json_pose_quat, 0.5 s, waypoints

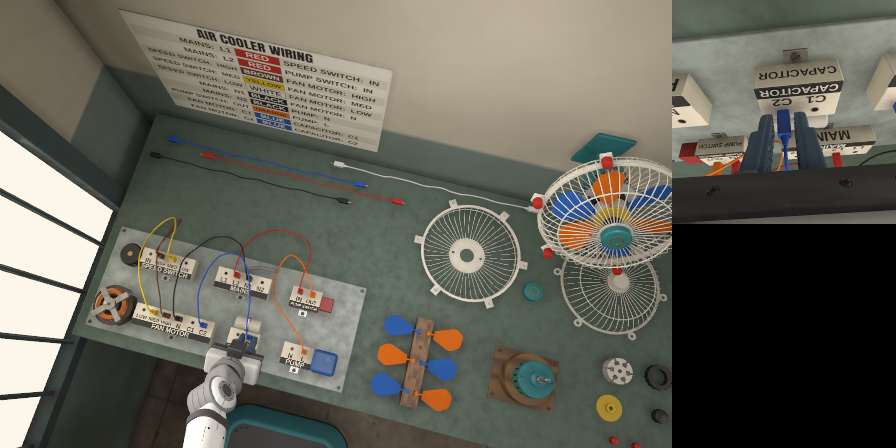R 453 91 55, 54 -1 -84, 2 100 1, 18. Base. Camera 443 -116 1255, 26 6 -96, 24 -97 0
{"arm": {"position": [0.453, 0.091, 0.055], "rotation": [0.279, 0.010, 0.960, 0.000], "gripper": 0.018}, "base": [0.000, 0.000, 0.000]}

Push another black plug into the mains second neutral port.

{"arm": {"position": [0.434, 0.091, 0.100], "rotation": [0.286, 0.032, 0.958, 0.014], "gripper": 0.022}}
